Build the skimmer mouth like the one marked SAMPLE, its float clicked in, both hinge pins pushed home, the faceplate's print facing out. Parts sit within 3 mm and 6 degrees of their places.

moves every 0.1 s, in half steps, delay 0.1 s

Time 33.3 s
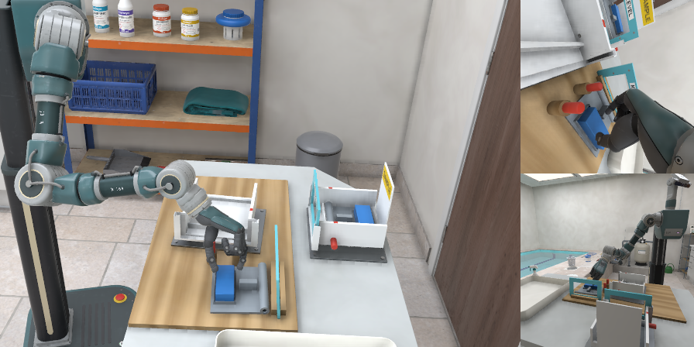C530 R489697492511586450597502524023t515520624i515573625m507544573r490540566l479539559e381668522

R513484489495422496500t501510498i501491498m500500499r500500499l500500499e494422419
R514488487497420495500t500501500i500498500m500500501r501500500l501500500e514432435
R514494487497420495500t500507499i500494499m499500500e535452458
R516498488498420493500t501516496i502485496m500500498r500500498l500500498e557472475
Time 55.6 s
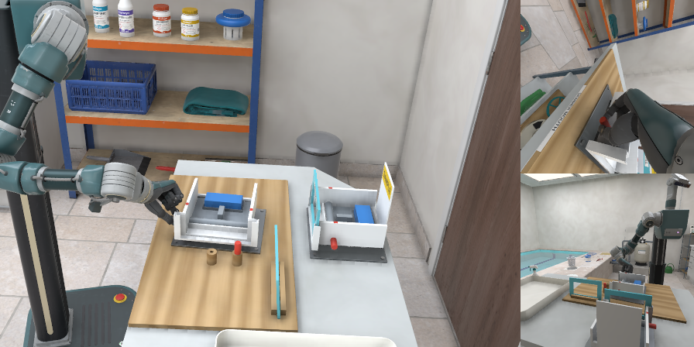C530 R455700538559581498503500600003t516534624i516560625m506545563r490543556l478541551e350664531

hold
Rt500510497
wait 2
Rt500505499i501495499
R504502501t500501500i500500501
Rt500499500i500501500
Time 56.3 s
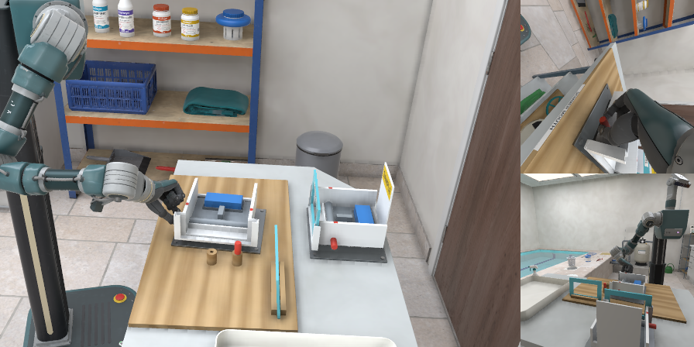C530 R455700538559581498503500600004t517534624i516560625m506545563r490543556l478541551e351664530

Rt500498500i500501500
R501500502t500498500i500502499
Rt500497500i500503500
Rt499494500i499506500m500500502r500498504l500499503
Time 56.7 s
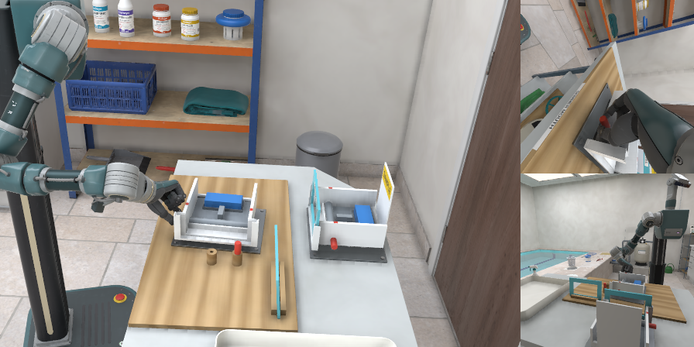C530 R456700538559580498503500600007t517531624i516563625m506545563r490543556l478541551e351664530

Rm500499507
Rt499496500m500500505r500498507l501498506
Rm500500503r500500504l501499504
Rm500500502r500500504l500500502
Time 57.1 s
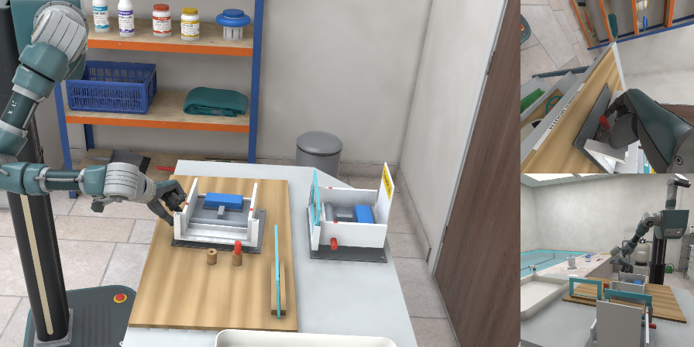C530 R456700538559580498503500600015t516526624i515568626m506544568r490541562l478539556e351664530

Rm500500502l500500502
Rm500500502r500500502
Rm500500502r500500502l501499502
R498498501m500500502l501500501
R498494501m500500502r500499501l501500501
R497486503m500500502l500500501
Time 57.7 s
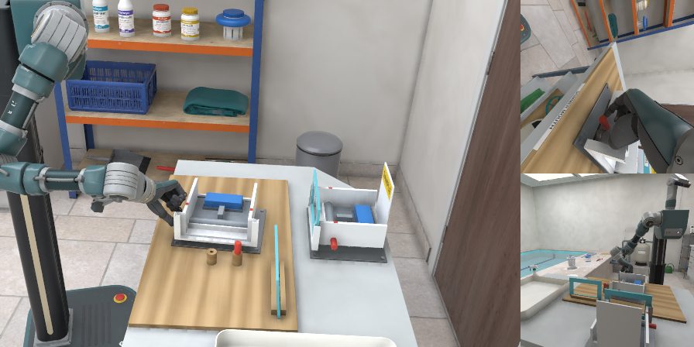C530 R455700538559580498503500600016t516525624i515568626m507544572r490541566l479539559e350664530

R497476503m500500502
R496462501499500498500
R499446498499502496500
R509436490498508491500t499498500i500502500
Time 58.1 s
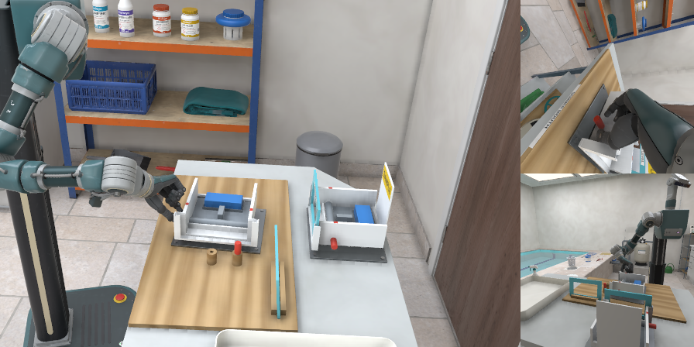C530 R455695538560580498503500600016t516525624i515568626m507544574r490540566l478539560e350663529

R524436480498514485500
R544448469498518477500e517518513
R561470459496524470500e526532526
R571492456495528467500t500499500e531538538
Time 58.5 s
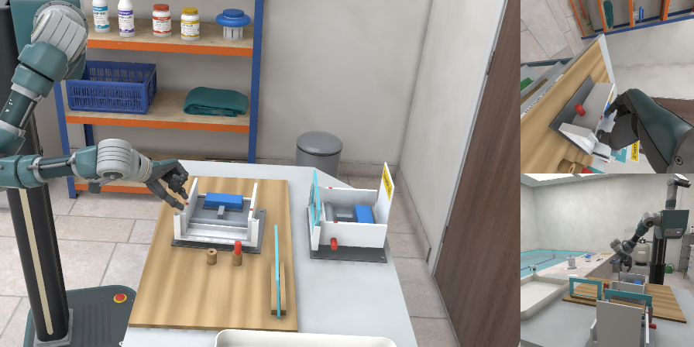C530 R460683533567573492512500599018t515524624i515570626m507544574r490540566l478539560e351664529

R576508453491528466500
R578518453489528466500
R578524453487530465500
R575526457486528467500e540532542
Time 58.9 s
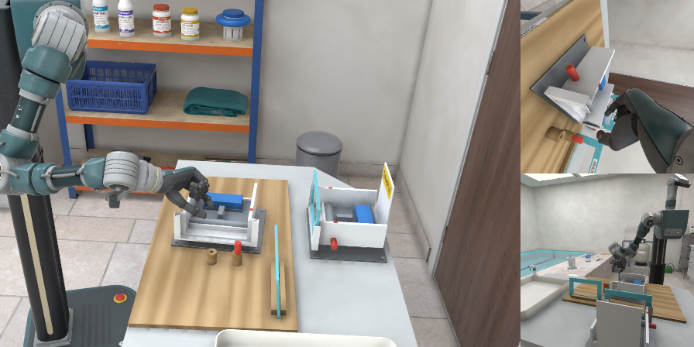C530 R476682523579555474531500595019t515523624i515570626m507544574r490540566l478539560e358671537

R567528461487526471500e534518520
R552530469488520478500e529512514
R535532479490514485500e524512517
R519530491494508490500e515508513
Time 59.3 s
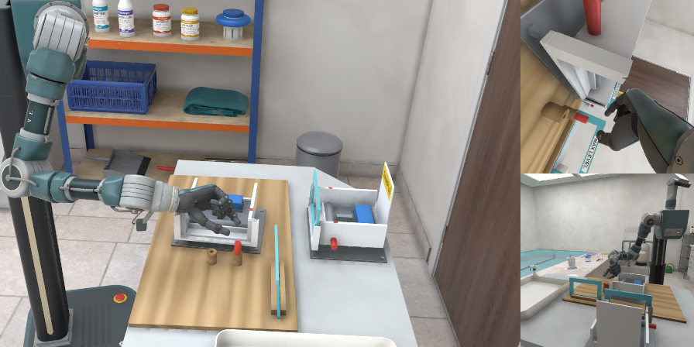C530 R491688513582534454549500587019t515523624i515570626m507544574r490540566l478539560e366677544

R509522498e505500497
R502512501e499496489
Re498498491
hold
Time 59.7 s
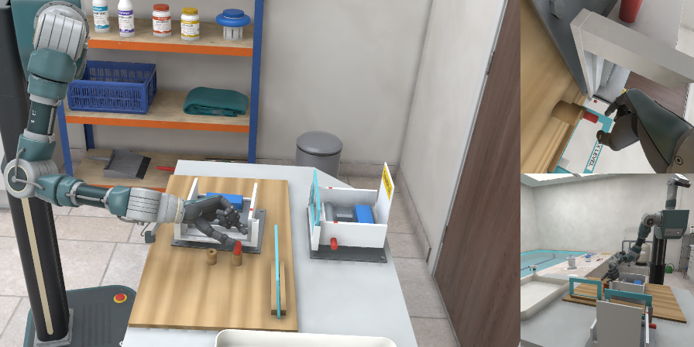C530 R493692511582531452551500586019t515523624i515570626m507544574r490540566l478539560e367677544

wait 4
R498498501
hold
hold
hold
R497506503
R497512503t500502500i500498500
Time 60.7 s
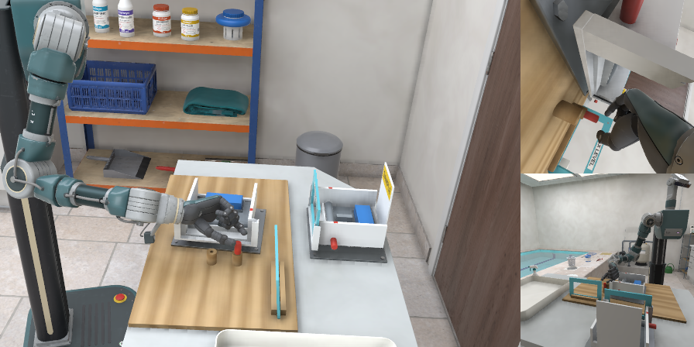C530 R492692511582531452551500586019t515523624i515570626m507544574r490540566l478539560e366677544

R497522503t501505499i501494499l501500499
R497528503t500502500i500496500l501500500
R499526504t500504500i500494500e500500500
R499516504e498496491
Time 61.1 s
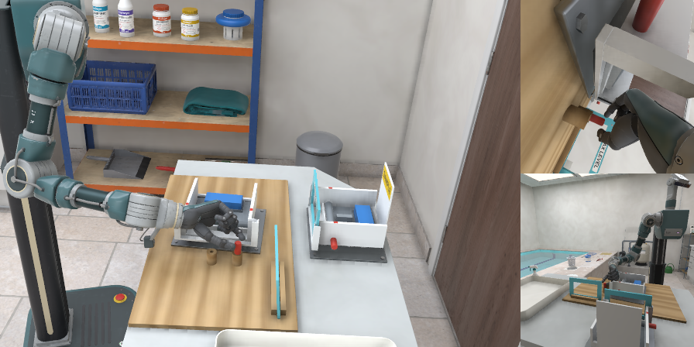C530 R492697512582531452551500586013t515526624i515566626m507544574r490540566l479539559e366677545

Rt500504500i500494500e499496489
Rt500504500i501494500
R499500502i501494500
Rt500504500i501494500
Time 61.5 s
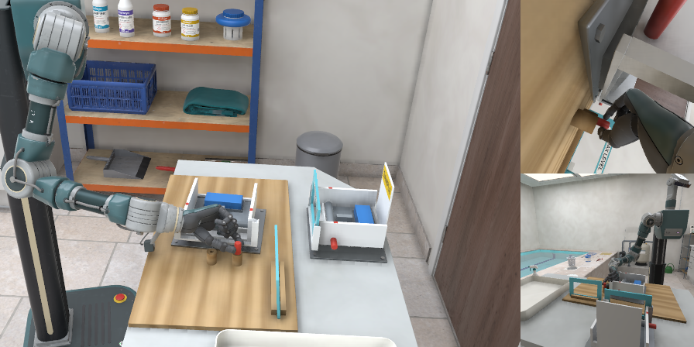C530 R492698512582531452551500586006t515531624i516559626m507544574r490540566l479539560e366677544

Rt500502499i500495498
Rt501507498i501492497m500500498r500500498l500501498
Rt501511496i502488495m500500497r500500497l500500497
Rt501511497i502489496m500500497r500500497
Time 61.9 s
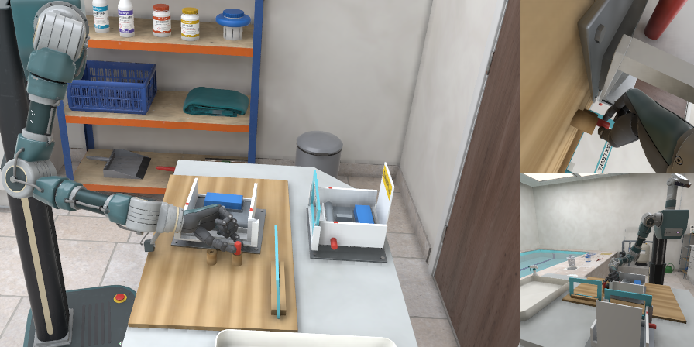C530 R492698512582531452551500586004t515531624i516557626m507544573r490540565l479539558e366677544

R498496499t501511497i502488496m500500497r500500497l501500497
R498492499m500500497r500500497
R499484502m500500497r500500497l501501498
R499474502m500500497r500500497l500500498
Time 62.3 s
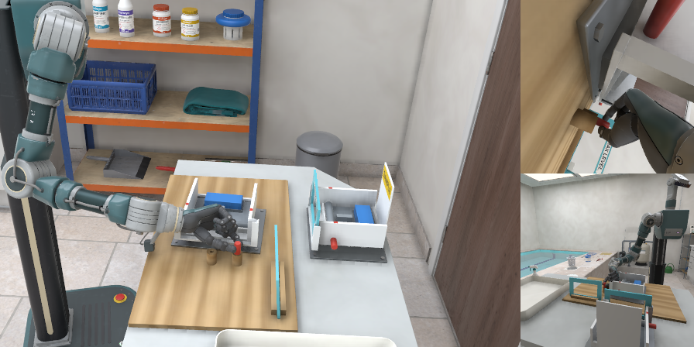C530 R492698512582531452551500586004t516532624i516557626m507544569r490540561l479539555e366677543

R498466501
R498460501m500500497r500501497l500500498
R499460502
R499468502m500500497l500501499
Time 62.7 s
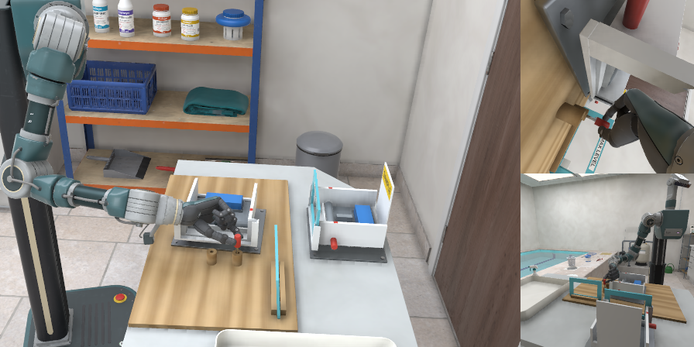C530 R492692512582531452551500586004t516532624i516557626m507544566r490540558l479540553e365676541

R499482502
R499492502m500501498r500501499l500501499
hold
hold
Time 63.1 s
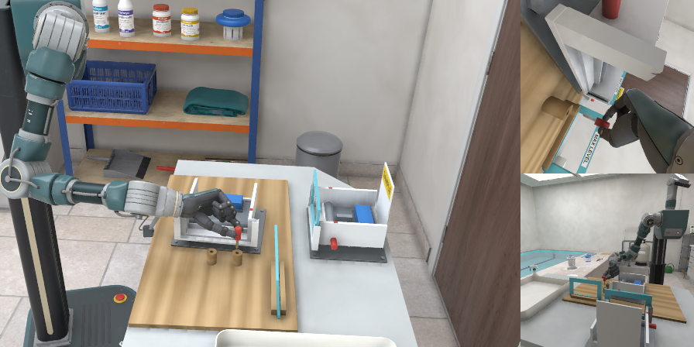C530 R492688512582531452551500586004t515532624i516557626m507545563r490541557l478541551e365675540

R503492505503500505500r499501499l500501500
R508484508504500514500
R515472515506498524500
R522466519507498535500
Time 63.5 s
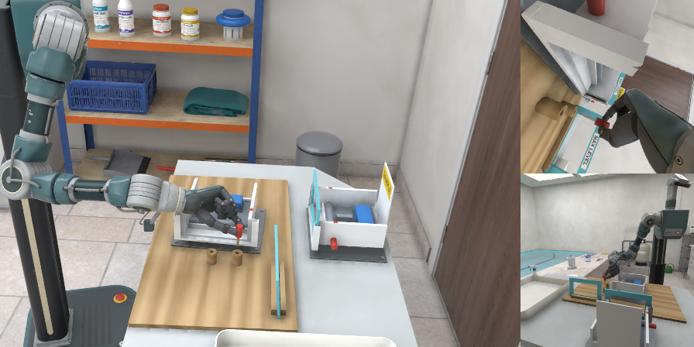C530 R493686513580537453550501586004t515532624i516557626m507545563r490542556l478542551e366675538

R529458523510498546500e583488449
R534454526510498553500e607478437
R536454529509500557500
R536460529508500558500
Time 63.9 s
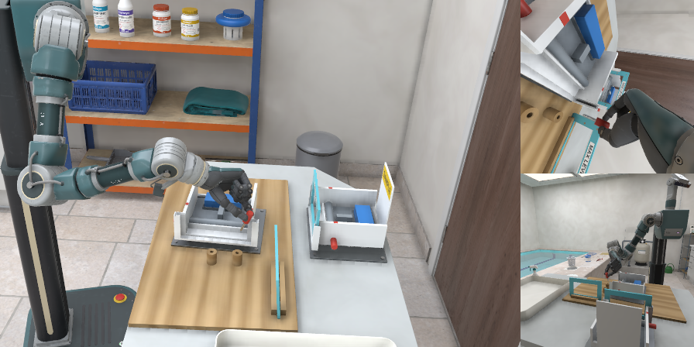C530 R499678518564564457546512588004t515532624i516557626m507545563r490542556l478542551e381672529

R534470528506498558500
R534480528505498557500
R536492529505498557500e625438483
R536502529503498557500e625444506
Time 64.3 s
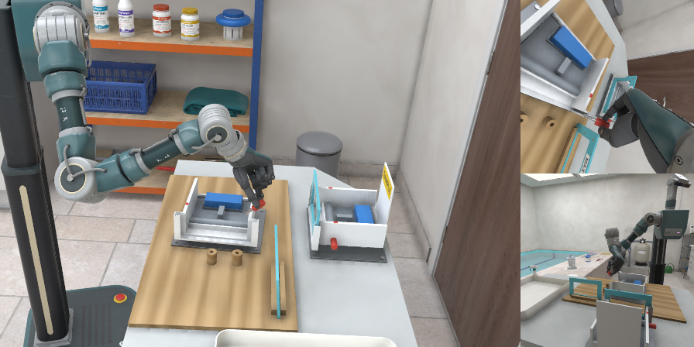C530 R505674523532586460538527588004t515532624i516557626m507545563r490542556l478542551e407660516

R535510531501498556500e620448526
R537510531497498555500
R537514531495498555500
R535518531494498552500
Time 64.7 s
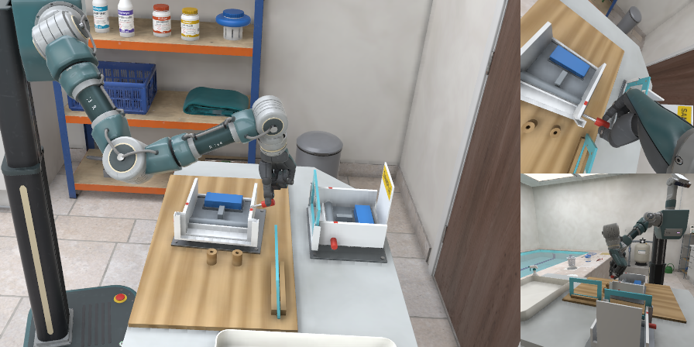C530 R512677528495591459523541588004t515532624i516557626m507545563r490542556l478542551e433649521

R530520527493498546500
R525518524494498536500
R514516516495500524500
R504512509498500514500
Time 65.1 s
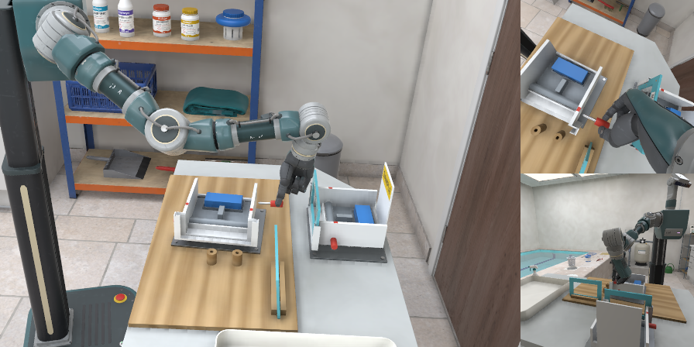C530 R517681533468584455508550587004t515532624i516557626m507545563r490542556l478542551e452637534

hold
R498500501
hold
hold
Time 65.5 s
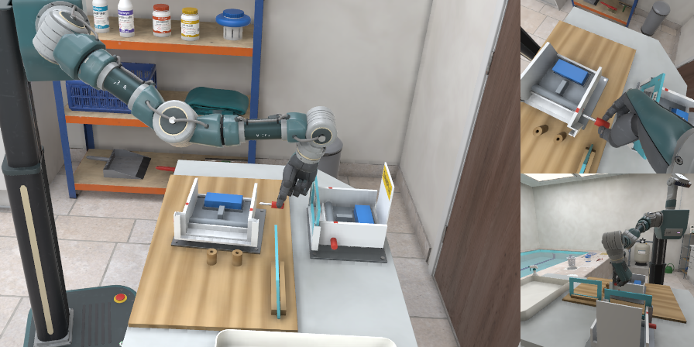C530 R518682533465582455506550586004t515532624i516557626m507545563r490542556l478542551e456634538

hold
hold
R493498502
hold
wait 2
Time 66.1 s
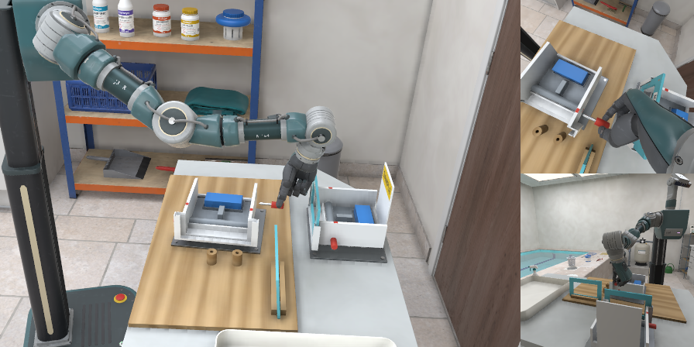C530 R517682534465582455506550586004t515532624i516557626m507545563r490542556l478542551e456634538

R495508503
R495518503
R495536503500502500500
R497546503
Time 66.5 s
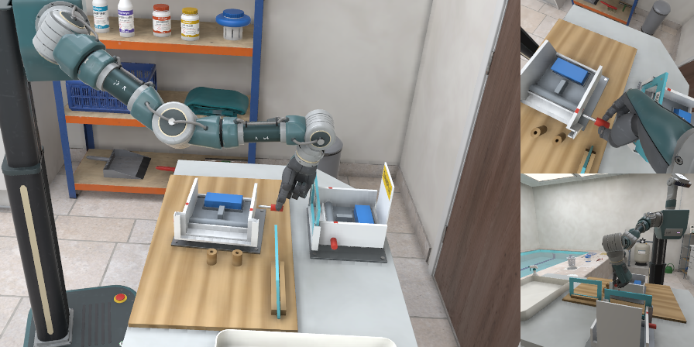C530 R517685534465582455506550586004t515532624i516557626m507545563r490542556l478542551e456635539

R495552503500502500500
R495550503500502500500
R493542502
R489530503
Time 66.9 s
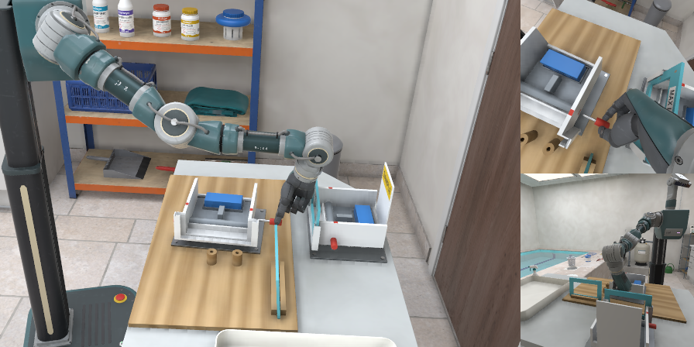C530 R517697534464582456507550586004t515532624i516557626m507545563r490542556l478542551e456636542

R485516502
R482508503
R481500503
R479500502
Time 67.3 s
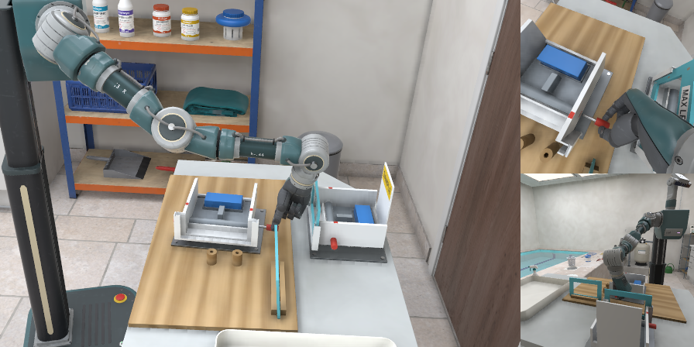C530 R515700534464582455507550586004t515532624i516557626m507545563r490542556l478542551e454639541

R483498501
R489498503
R493498504
hold
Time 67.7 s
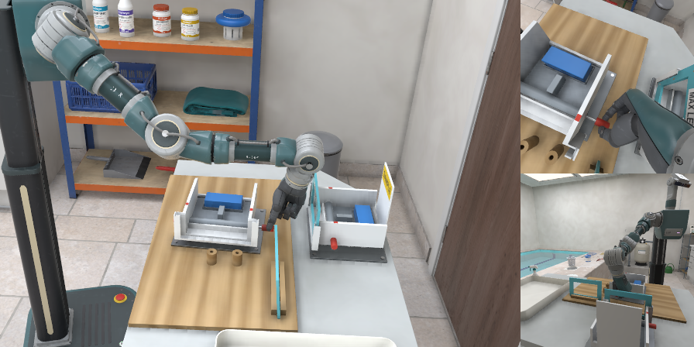C530 R513700534464582455507550586004t515532624i516557626m507545563r490542556l478542551e451642538

hold
hold
R491498502
R485498502
R477498502t502512497i502489496r500501500
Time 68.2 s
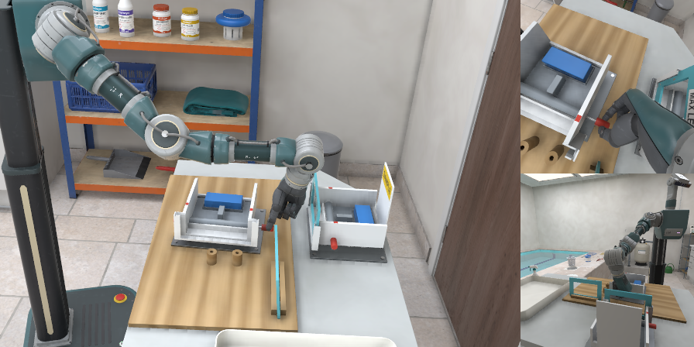C530 R512700534464582456507550586004t515532624i516557626m507545563r490542556l478542551e451643538

R472498503500502500500
R472498503
R476498504
R482498503
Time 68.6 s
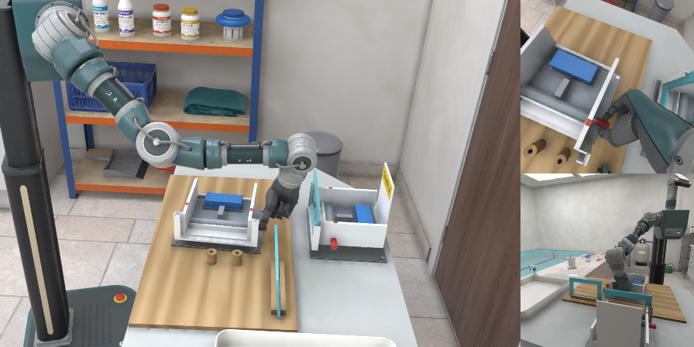C530 R508700534464582456508550586004t516532624i516557626m507545563r490543556l478542551e446647535

R489498503
hold
R491498502
hold
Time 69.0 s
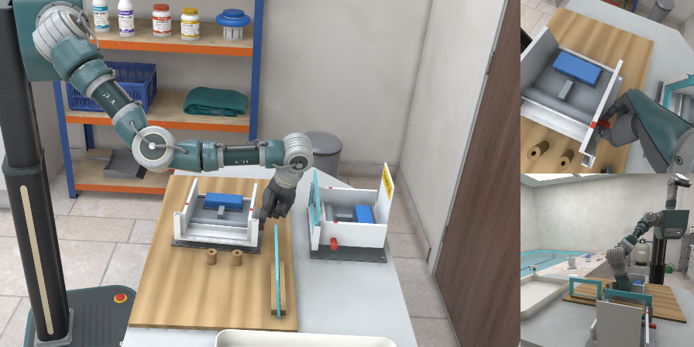C530 R506700535464582456508550586004t514532624i516557626m507545563r490543556l478542551e444648533

hold
Rt503509498i501492497
Rt501503499i500497499
Rt500499500i500501500
Rt500499500i500501500
